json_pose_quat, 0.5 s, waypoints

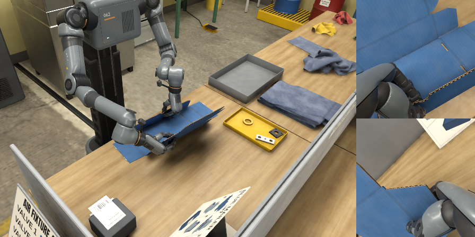R 679 -156 943, -7 98 -20, 85 -5 -53, 1, tips 19 38 123, 24 56 124, 6 56 125, -13 56 121. L 481 -13 867, -45 -21 -87, -89 9 45, 0, tips 17 -32 123, 23 -45 123, 6 -47 121, -13 -47 119. Base. Camera 1296 -775 1804, -52 55 -65, 69 72 5
{"right": {"position": [0.679, -0.156, 0.943], "rotation": [0.566, -0.666, -0.395, -0.283], "gripper": 0.001, "thumb": [0.019, 0.038, 0.123], "index": [0.024, 0.056, 0.124], "middle": [0.006, 0.056, 0.125], "ring": [-0.013, 0.056, 0.121]}, "left": {"position": [0.481, -0.013, 0.867], "rotation": [0.245, 0.671, -0.695, -0.085], "gripper": 0.000, "thumb": [0.017, -0.032, 0.123], "index": [0.023, -0.045, 0.123], "middle": [0.006, -0.047, 0.121], "ring": [-0.013, -0.047, 0.119]}, "base": [0.000, 0.000, 0.000]}

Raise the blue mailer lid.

{"right": {"position": [0.691, -0.161, 0.934], "rotation": [0.573, -0.684, -0.383, -0.240], "gripper": 0.042, "thumb": [0.017, 0.016, 0.124], "index": [0.026, 0.078, 0.125], "middle": [0.006, 0.078, 0.125], "ring": [-0.015, 0.074, 0.121]}, "left": {"position": [0.490, -0.011, 0.846], "rotation": [0.291, 0.667, -0.671, -0.144], "thumb": [0.020, -0.058, 0.113], "index": [0.022, -0.033, 0.116], "middle": [0.006, -0.044, 0.120], "ring": [-0.013, -0.045, 0.119]}}
